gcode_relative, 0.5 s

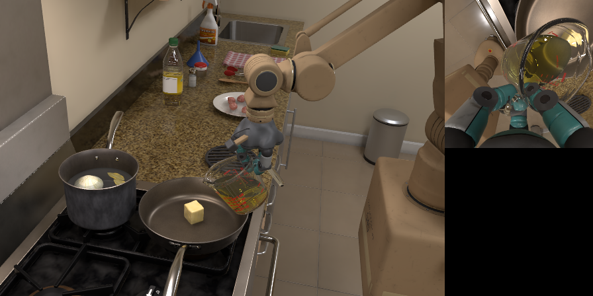R 483 155 1176, -4 -2 -100, 54 -84 0, 7, tips 0 -14 117, 12 7 121, -12 7 121. Camera 410 1077 1728, 14 -86 -49, -98 -20 6

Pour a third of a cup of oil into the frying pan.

G91 G1 X7.7 Y0.2 Z3.6 A-0.2 B6.4 C0.0 S0.6
